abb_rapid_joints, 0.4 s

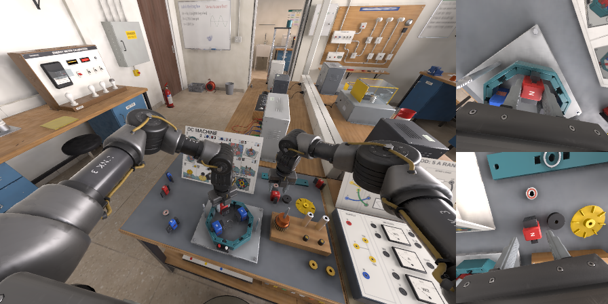R joints 86 9 -107 63 -72 4 -39, 611 -130 82, 1 1 -100, 7 -100 -1, 56. L joints 90 12 -116 98 -64 -4 36, 485 107 68, 0 1 -100, 65 -76 0, 38. Torso joints 785. Base. Camera 134 17 691, 75 15 -65, 19 -98 0
T_ROB_R: MoveAbsJ [85.9,9.0,-106.9,62.7,-72.0,4.1,-39.0], vmax, fine, tool0;
T_ROB_R: g_MoveTo 55.7;
T_ROB_L: MoveAbsJ [90.1,11.9,-116.4,98.0,-64.2,-3.6,35.9], vmax, fine, tool0;
T_ROB_L: g_MoveTo 37.7;
Set_torso [785.3];
Set_base [0.0,0.0,0.0];

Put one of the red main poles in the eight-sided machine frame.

T_ROB_R: MoveAbsJ [85.9,8.9,-106.9,62.6,-71.9,4.2,-39.0], vmax, fine, tool0;
T_ROB_L: MoveAbsJ [88.6,11.7,-116.9,96.6,-63.4,-4.5,34.9], vmax, fine, tool0;
T_ROB_L: g_MoveTo 0.0;
Set_base [0.1,0.0,0.0];
